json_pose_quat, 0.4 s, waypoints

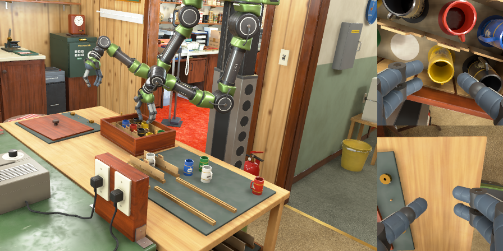R 555 -434 167, 0 0 -100, -96 -27 0, 30, tips 0 -24 146, 12 23 147, -12 23 147. L 460 10 92, -1 1 -100, 31 -95 -2, 40, tips 0 29 145, 12 -28 146, -12 -28 147. Base. Camera 1301 1477 675, -57 -75 -34, -81 58 9
{"right": {"position": [0.555, -0.434, 0.167], "rotation": [0.000, 0.797, -0.604, 0.001], "gripper": 0.030, "thumb": [0.000, -0.024, 0.146], "index": [0.012, 0.023, 0.147], "middle": [-0.012, 0.023, 0.147]}, "left": {"position": [0.460, 0.010, 0.092], "rotation": [0.008, -0.988, -0.157, 0.003], "gripper": 0.040, "thumb": [0.000, 0.029, 0.145], "index": [0.012, -0.028, 0.146], "middle": [-0.012, -0.028, 0.147]}, "base": [0.000, 0.000, 0.000]}

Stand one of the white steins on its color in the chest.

{"right": {"rotation": [0.001, 0.797, -0.604, 0.001]}, "left": {"position": [0.462, 0.066, 0.134], "rotation": [0.007, -0.976, -0.218, 0.003], "gripper": 0.045, "thumb": [0.000, 0.032, 0.145], "index": [0.012, -0.031, 0.146], "middle": [-0.012, -0.031, 0.147]}}
